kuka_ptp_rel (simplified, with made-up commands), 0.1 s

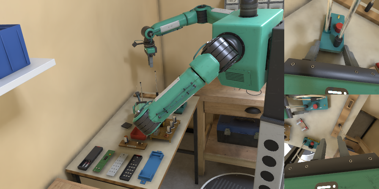R joints 94 20 -101 78 -86 81 9, 675 -69 276, 2 0 -100, 75 -66 1, 30. L joints 41 36 -74 84 -129 16 2, 653 92 21, 55 -61 -57, -75 -67 0, 58. Torso joints 759. Base. Camera -338 1208 887, 59 -67 -45, -78 -61 -11

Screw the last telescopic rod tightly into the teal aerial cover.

R: PTP_REL {A1 -0.64, A2 1.58, A3 -0.09, A4 0.16, A5 -0.59, A6 -0.52, A7 -8.92}
R: GRIP(32.6)
L: GRIP(52.2)
